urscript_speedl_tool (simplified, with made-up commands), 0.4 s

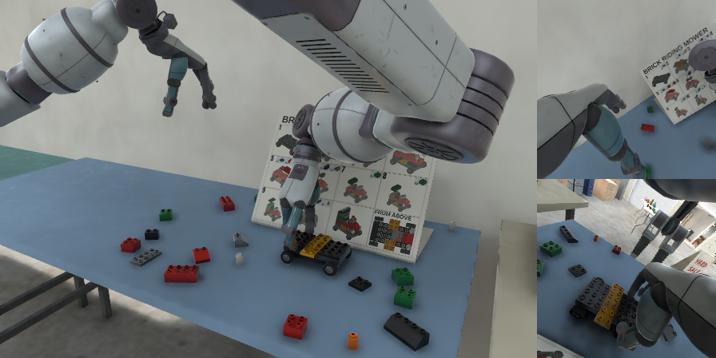R 67 402 804, 2 100 0, -52 1 -85, 38, tips 21 18 144, 23 98 146, 9 55 80. L -191 141 994, 0 100 0, -56 0 -83, 119, tips 21 14 152, 30 -130 154, 6 -130 154. Base. Camera 447, 0 31 95, 100 1 0

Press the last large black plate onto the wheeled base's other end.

right: speedl(in_tool([-0.005, 0.001, -0.037, 0.00, -0.03, 0.00]), a=5)
right: rq_move(188)
right: set_thumb([0.004, 0.013, -0.007])
right: set_index([-0.001, -0.012, 0.000])
right: set_middle([0.000, -0.003, 0.025])
left: speedl(in_tool([0.000, 0.000, 0.000, 0.00, 0.00, 0.00]), a=5)
left: rq_move(0)
left: set_thumb([0.000, 0.000, 0.000])
left: set_index([0.000, 0.000, 0.000])
left: set_middle([0.000, 0.000, 0.000])
set_base([0.000, 0.000, 0.000])
